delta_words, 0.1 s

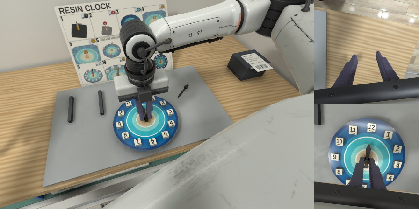R -39 412 278, -1 100 1, 96 0 27, 14. L -499 343 128, 0 100 1, -82 0 -57, 50. Base. Head -32 52. Camera 471, 0 79 62, 100 0 0

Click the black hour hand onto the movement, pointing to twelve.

R down 12 away 1 tipaway 0 close 14 L left 1 down 1 away 1 tipaway 0 B500500500
